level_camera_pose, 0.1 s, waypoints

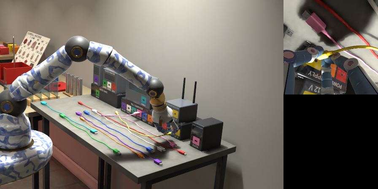R 149 615 1545, 30 88 37, -78 0 63, 11, tips 0 -23 145, -5 -2 143, -12 -4 149. Base. Camera 653, 2 28 96, 100 -6 0
R537654636530588537422500563011t500500500i500500500m500500500 B500500500

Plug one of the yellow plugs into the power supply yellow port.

R538654638529588539419501559038t500526486i473483469m546485459
